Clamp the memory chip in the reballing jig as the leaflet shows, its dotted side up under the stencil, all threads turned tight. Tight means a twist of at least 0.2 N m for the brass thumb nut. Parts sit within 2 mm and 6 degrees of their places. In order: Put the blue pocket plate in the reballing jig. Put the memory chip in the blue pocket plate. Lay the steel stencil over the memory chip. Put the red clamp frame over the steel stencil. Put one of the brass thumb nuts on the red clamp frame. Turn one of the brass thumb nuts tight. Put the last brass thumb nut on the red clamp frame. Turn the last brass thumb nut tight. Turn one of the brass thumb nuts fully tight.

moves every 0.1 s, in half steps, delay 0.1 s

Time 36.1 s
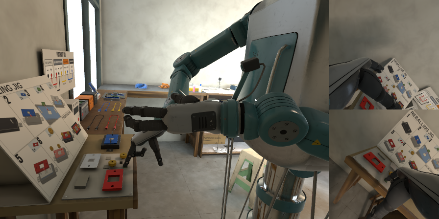C514 R484582391500600500401500485071t516488623i515604624m506544574e521504460 L493521342438501579577479561096t515512623i521394624m504394625e611532312

R505502486i500503499
R505502486
R504500488i501502499e494498490
hold
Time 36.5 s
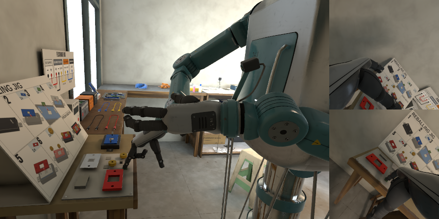C514 R485583388500600500401500485072t516487623i515607623m506544574e521505459 L493521342438501579577479561096t515512623i521394624m504394625e611532312

R500498498i501500500
R500498500
R500496500i500499501
R500492500
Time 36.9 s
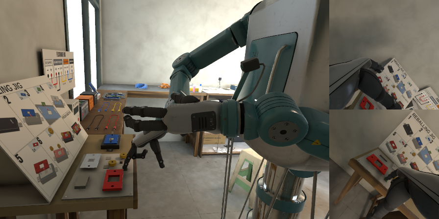C514 R485582387500600500401500485073t515487623i516607623m506544574e520505458 L493521342438501579577479561096t515512623i521394624m504394625e611532312

R500488500
hold
hold
hold
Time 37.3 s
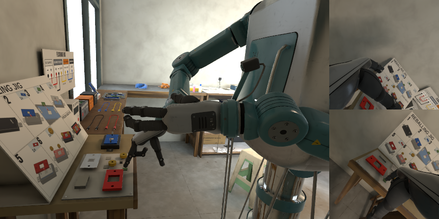C514 R485581387500600500401500485071t515488623i516605624m506544574e520504458 L493521342438501579577479561096t515512623i521394624m504394625e611532312

R500488500t499505501i499495501
R500476500t499511501i499489501
R500478500t500511501i500487501
R500488500t500511500i500492499
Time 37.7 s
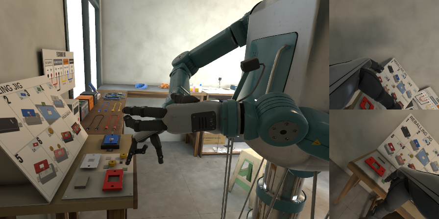C514 R485577387500600500401500485059t515495624i515595626m506544574e520503459 L493521342438501579577479561096t515512623i521394624m504394625e611532312

R500492500t500510495i500492491
R498492500t500512487i500489484
R494492500498500502500t501512483i501489483
R490492498t501509487i501490490
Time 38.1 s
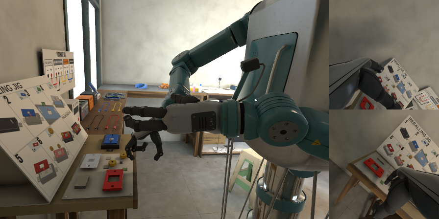C514 R485576387500600500401500485037t515510617i515581614m506544574e519502460 L493521342438501579577479561096t515512623i521394624m504394625e611532312

R486494499t501511493i501490496
R482496499t501511497i501490499
R478498499t501511499i501495500
R476500497t501508499i501495500e490490490
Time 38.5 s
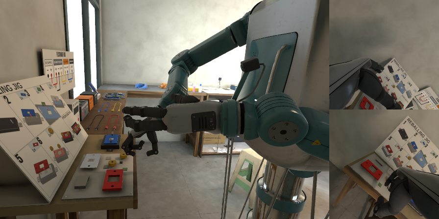C514 R481575387499600499401499485018t517523607i517569608m506544574e519501460 L493521342438501579577479561096t515512623i521394624m504394625e611532312

R474500497t499497500i500498500
R472500497500500502500t500501498i501492496m500500498
R474504499t500499500i500498500m500500501
R474506497t501502500m500500501
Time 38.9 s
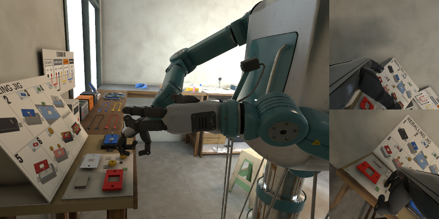C514 R476575387499600500401498485012t517526606i518563606m506544573e517500458 L493521342438501579577479561096t515512623i521394624m504394625e612531312

R478508497t501502501i500501502
R480510499t500507498i501493497m500500498
R488514500t500502500i500501500m499500500
R494516500m500500501
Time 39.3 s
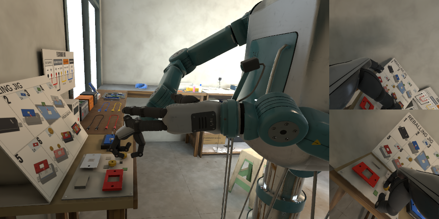C514 R471577386498600500401498485007t517530605i518561606m506543573e516500455 L493521342438501579577479561096t515512623i521394624m504394625e612532312

R498514500i499504502m500500501
R498512500
R500510498
R500508498
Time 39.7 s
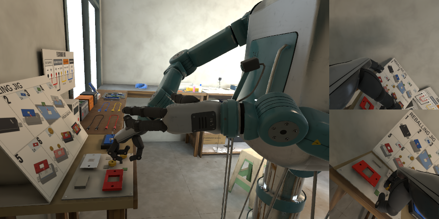C514 R471579386498600500401498485009t517529606i518565608m506543574e517502454 L493521342438501579577479561096t515512623i521394624m504394625e612532312

R500506500
hold
hold
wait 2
R498510500
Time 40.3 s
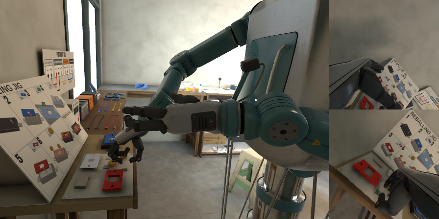C514 R471580386498600500401498485009t517529606i518565608m506543574e517502454 L493521342438501579577479561096t515512623i521394624m504394625e612532312

R496520498500502502500
R498522498
R500520500
R500516500e498502492
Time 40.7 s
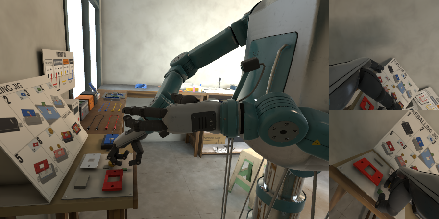C514 R470584386498600500401498486009t517529606i518565608m506543574e518504452 L493521342438501579577479561096t515512623i521394624m504394625e612532312

R500514500
R498510498
R500508500
hold
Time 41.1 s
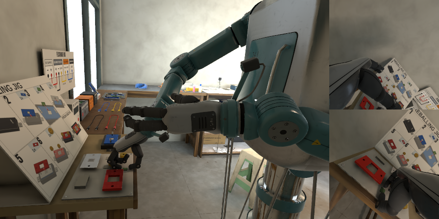C514 R470587386497600500401497486009t517529606i518564608m506543574e518505451 L493521342438501579577479561096t515512623i521394624m504394625e612532312

hold
Rt500502500i500498500
Rt500505500i500495500
hold
Ri500495501
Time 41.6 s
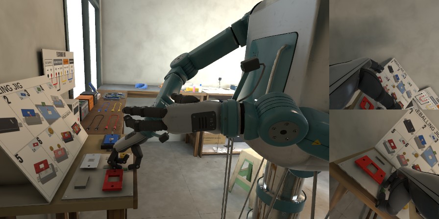C514 R470587386497600500401497486004t517533606i518561607m506543574e518505451 L493521342438501579577479561096t515512623i521394624m504394625e612532312

Ri500496501
Rt500498500i500499500
Rt500500499i500498499m500500498
Rt501501498i501498498m500500497
Rt501503499i501497499m500500497
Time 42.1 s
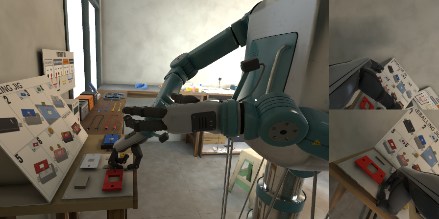C514 R470587386497600499401497486003t517532606i518559607m506543574e518505451 L493521342438501579577479561096t515512623i521394624m504394625e611532312

Rm500500497
Rm500500497
Rm500500497
R500502500m500500497
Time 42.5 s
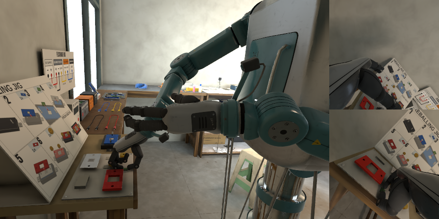C514 R470587386497600500401497486003t518533606i519559608m506543570e518505451 L493521342438501579577479561096t515512623i521394624m504394625e612532312

R500492500
R500474502m500500497
R496450508
R491436518t500503498i500496498m500501498
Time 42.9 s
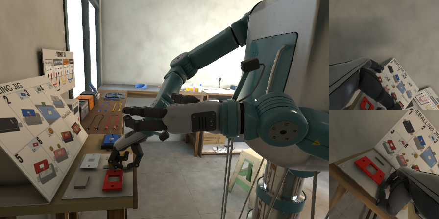C514 R470584386497600500401497485003t518533606i519559608m506543566e517504452 L492521342438501579577479561096t515512623i521394624m504394625e612532312

R478452547e496460544
R465476575500498498500e502462554
R456492592e510468556
R454496594e514474549
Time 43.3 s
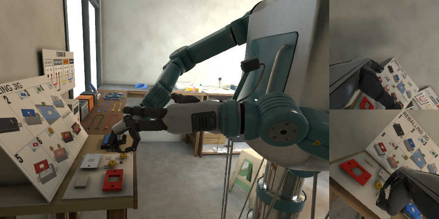C514 R466575395498600500401498485003t518533606i518559608m506544564e517497461 L493521342438501579577479561096t515512623i521394624m504394625e611532312

R456498592e514474541
R456498592e514476537
R456498594e511476532
R456500592e509478526
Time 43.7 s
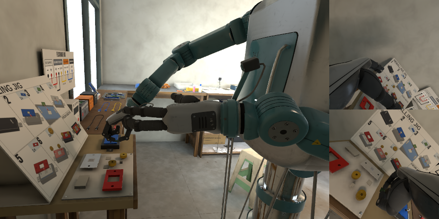C514 R456574414498600500401498485003t518533606i518559608m506544564e520491470 L493521342438501579577479561096t515512623i521394624m504394625e611532312

R457508586e505484516
R465518573e500494504
R478530545
R491536518
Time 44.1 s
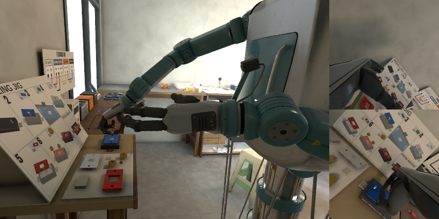C514 R448576432498600499401498485003t518533606i518559608m506544564e521488474 L493521342438501579577479561096t515512623i521394624m504394625e612532312

R500526502
R500508500
hold
hold
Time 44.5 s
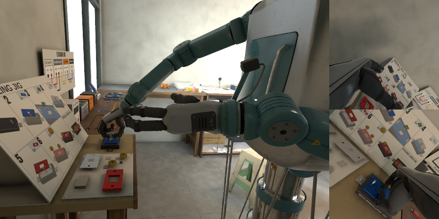C514 R447581434498600500401498485003t518533606i518559608m506544564e520491472 L493521342438501579577479561096t515512623i521394624m504394625e612531312

hold
R500502500500494500500
R500506500500488500500
hold
R500502500500496500500
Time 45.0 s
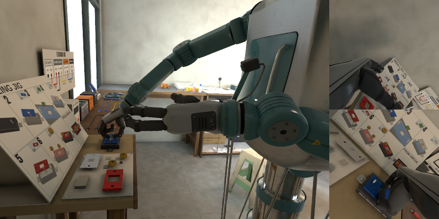C514 R447581435498600500402498481003t518533606i518559608m506544564e520490471 L493521342438501579577479561096t515512623i521394624m504394625e612531312

Rt499503499i501495498
hold
hold
R500502500
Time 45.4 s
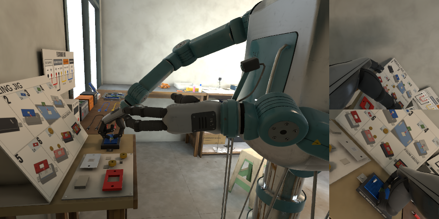C514 R447582435498600500402498479003t518533607i518559608m506544564e520490471 L493521342438501579577479561096t515512623i521394624m504394625e612531312

R500502500500502500500
hold
hold
hold
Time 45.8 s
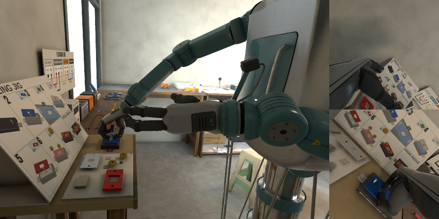C514 R446582435498600500402498480003t517533607i518558608m506544564e520490471 L493521342438501579577479561096t515512623i521394624m504394625e612531312

R500500498500508500500
R498500498500514500500
R498500498500512500500
hold
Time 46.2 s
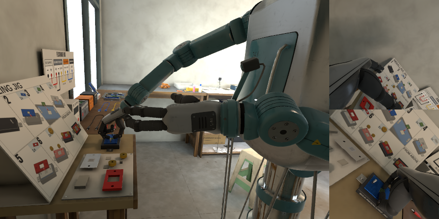C514 R446582434498600500401498485003t517533607i518558608m506544564e520491471 L493521342438501579577479561096t515512623i521394624m504394625e612531312

hold
hold
R500500502500502500500
hold
R500500502500502500500
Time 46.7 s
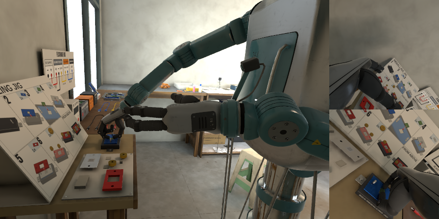C514 R446582434498600500401498487003t517533607i518558608m506544564e520492471 L493521342438501579577479561096t515512623i521394624m504394625e612531312

hold
R500500500
hold
hold
